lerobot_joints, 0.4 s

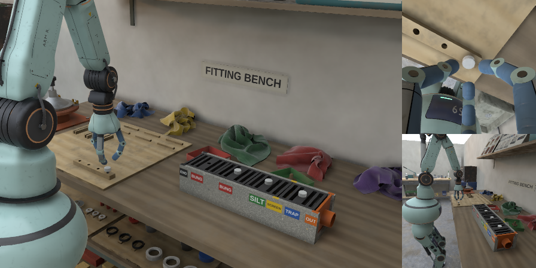R joints -11 11 144 -4 20 105, 274 55 78, 0 0 -100, -1 -100 0, 30, tips 0 -23 147, 20 12 146, -20 11 146. Torso joints 305. Base. Camera -472 -834 616, 76 54 -37, 59 -81 2
{"j1.pos": -11.2, "j2.pos": 10.6, "j3.pos": 144.0, "j4.pos": -3.9, "j5.pos": 19.8, "j6.pos": 105.3, "grip.pos": 21, "thumb_x.pos": 0.0, "thumb_y.pos": -23.3, "thumb_z.pos": 146.5, "index_x.pos": 19.6, "index_y.pos": 11.6, "index_z.pos": 146.1, "middle_x.pos": -20.0, "middle_y.pos": 11.1, "middle_z.pos": 146.5, "t1.pos": 304.7, "forward.pos": 0.0, "left.pos": 0.0, "turn_left.pos": 0.0}

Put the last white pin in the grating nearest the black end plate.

{"j1.pos": -11.0, "j2.pos": 11.6, "j3.pos": 144.2, "j4.pos": -3.4, "j5.pos": 18.5, "j6.pos": 104.6, "grip.pos": 21, "thumb_x.pos": 0.0, "thumb_y.pos": -23.4, "thumb_z.pos": 146.4, "index_x.pos": 18.8, "index_y.pos": 11.0, "index_z.pos": 146.3, "middle_x.pos": -20.2, "middle_y.pos": 11.2, "middle_z.pos": 146.3, "t1.pos": 304.8, "forward.pos": -0.1, "left.pos": -0.1, "turn_left.pos": 0.0}
